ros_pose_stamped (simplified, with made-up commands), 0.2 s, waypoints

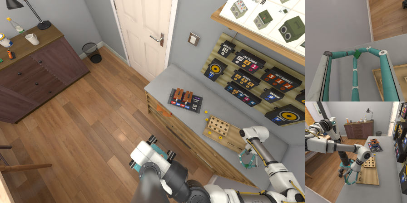R 421 -539 62, -49 -48 -73, 56 46 -68, 19, tips 0 -11 196, 18 5 198, -18 6 198. Base. Camera 51 28 1044, 31 26 -91, 63 -77 -1
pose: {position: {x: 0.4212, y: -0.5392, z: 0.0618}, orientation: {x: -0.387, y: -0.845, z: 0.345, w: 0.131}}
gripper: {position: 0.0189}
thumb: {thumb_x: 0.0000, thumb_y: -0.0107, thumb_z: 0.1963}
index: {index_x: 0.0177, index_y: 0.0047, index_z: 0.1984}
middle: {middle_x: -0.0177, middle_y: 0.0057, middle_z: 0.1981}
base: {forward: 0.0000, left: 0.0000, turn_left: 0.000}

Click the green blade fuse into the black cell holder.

pose: {position: {x: 0.4313, y: -0.5317, z: 0.0759}, orientation: {x: -0.436, y: -0.856, z: 0.270, w: 0.060}}
gripper: {position: 0.0042}
thumb: {thumb_x: 0.0000, thumb_y: -0.0109, thumb_z: 0.1962}
index: {index_x: 0.0041, index_y: 0.0020, index_z: 0.1944}
middle: {middle_x: -0.0046, middle_y: 0.0031, middle_z: 0.1942}
base: {forward: 0.0000, left: -0.0001, turn_left: 0.000}
